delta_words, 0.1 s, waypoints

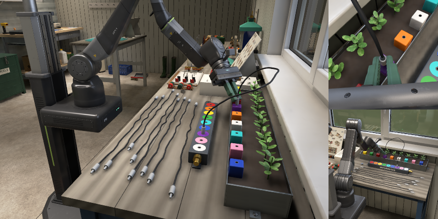R 263 314 842, 31 68 -66, -91 0 -42, 11. Base. Camera 1278, 0 39 92, 100 1 0

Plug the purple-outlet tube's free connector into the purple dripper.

R left 2 down 22 tipaway 1 tipleft 1 close 11 B500500500
